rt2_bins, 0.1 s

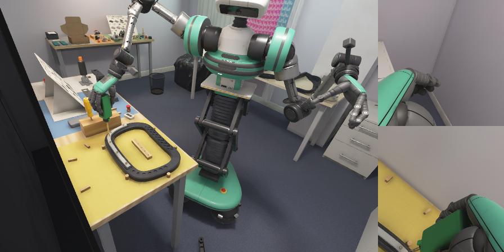R 523 -384 219, 2 -1 -100, 94 -33 2, 37, tips 5 29 125, 21 78 127, 4 83 128, -13 84 122, -28 86 109. L 397 407 398, 64 -49 -59, -61 -80 0, 96, tips 15 12 123, 21 -106 124, 4 -106 125, -13 -107 122, -28 -104 102. Base. Camera 1053 217 656, -76 -31 -56, -43 90 8

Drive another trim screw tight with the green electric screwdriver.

0 128 128 128 128 128 128 197 128 128 128 128 128 128 128 128 128 128 128 128 128 128 128 128 128 128 128 128 128 0 128 128 128 128 128 128 128 128 128 128 128 128 128 128 128 128 128 128
